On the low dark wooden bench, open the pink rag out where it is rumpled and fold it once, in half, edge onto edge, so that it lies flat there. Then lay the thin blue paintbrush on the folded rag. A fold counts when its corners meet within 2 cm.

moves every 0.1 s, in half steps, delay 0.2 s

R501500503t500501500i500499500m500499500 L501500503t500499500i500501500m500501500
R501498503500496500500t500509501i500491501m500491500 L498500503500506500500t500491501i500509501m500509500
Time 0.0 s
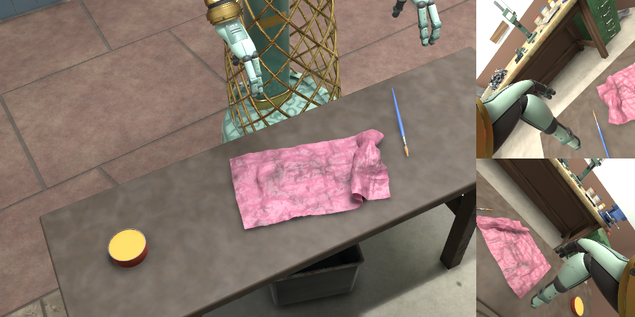C549 R489685462500600500542500409081t513490603i518589604m503590605e478589471 L569670474500600500458500591081t513510603i518411604m503411605e569578519

R499498502497490501500t500511501i500486501m500488500 L493502501498514499500t500489501i500513501m500512500
R498496499496478502500t500514501i500487501m500488500 L485504498497530498500t500486501i500514501m500512500
R497494498495464502500t500512500i500488500m500488500 L476506498496550495500t500488500i500512500m500512500
R498490496493456501500t500504500i500498500m500499500 L471508498496560495500t500496500i500502500m500501500
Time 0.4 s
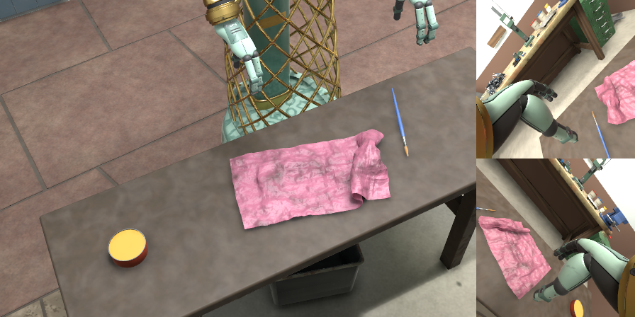C549 R489685462500600499547499412068t513499604i518578605m503580605e478589471 L567671473501600499465501594068t513501604i518422605m504420605e570578519

R497490498495456502500t501516499i500490499m500494499 L471508495496560495500t501484499i500509499m500506499
R498492496494458503500t500502500i500500499m500498500 L471506495496556495500t500498500i500500499m500502500
R498492496494460503500t501515498i500491499m500493499 L470506497496554495500t500485498i500509499m500507499
R497490498495462502500t500497500i500501500m500497500 L468508496496552495500t499503500i500499500m500503500
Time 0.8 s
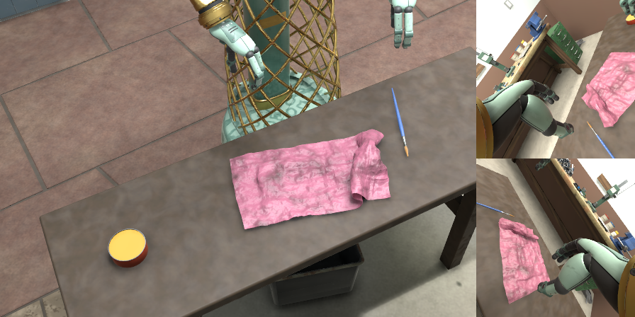C549 R489683461500600495572497431047t513511605i518568605m503573605e473587472 L561672472504600496508504600047t513489605i518431605m504427605e578581518

R497490498495462502500 L471508495496552495500
R498492496495462502500 L471506495496552495500
R498492496495462502500 L470506497497552498500t500503500
R497490498495462502500 L470508497497550498500
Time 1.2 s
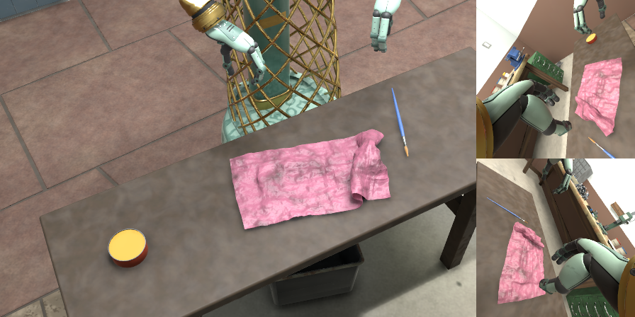C549 R488681459500600490589495455044t513512604i518567605m503569605e470585474 L555674470505599491546506588044t512488604i518432605m504431605e583585517

R497490498495462502500 L471508495496550495500
R498492496495460502500 L471506495496554495500
R497492498495458502500 L470506497496558495500
R497492498495458502500 L472506496496558495500
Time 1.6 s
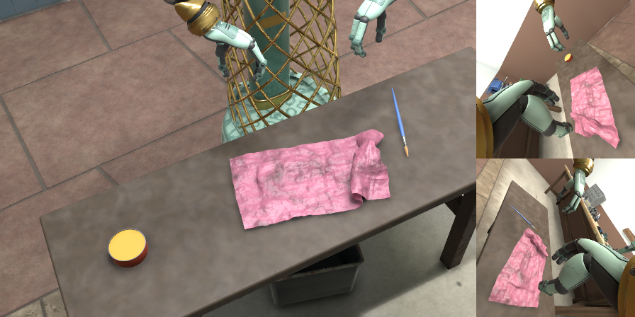C549 R487679458503599487598495483046t513510604i518568605m503569605e469584474 L548676469504599487577506564046t512490604i518432605m504431605e587591516

R498492499495462502500 L476506498496552495500
R498494499495470502500 L482506499497540498500
R499496502497480501500 L487502499498526499500
R501498503499490502500 L495500502500512500500
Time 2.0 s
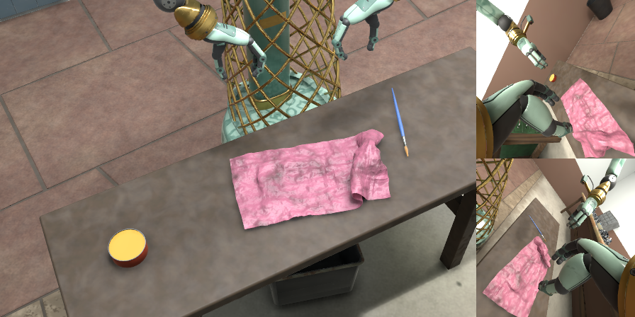C549 R486678457506599484599496512046t513510604i518568605m503569605e472585474 L542677467501599483596503528046t512490604i518432605m504431605e591601514

L498500503500504500500
hold
hold
hold
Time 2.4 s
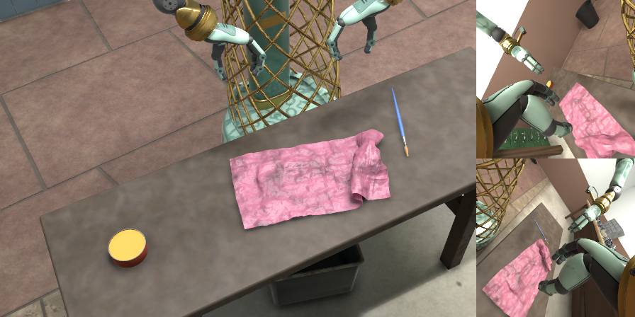C549 R486677457506598484598497519046t513510604i518568605m503569605e473585473 L541677467500598483598503519046t512490604i518432605m504431605e591604513

hold
hold
L500498504
L499498506
R502498505 L500500504
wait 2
R500500500
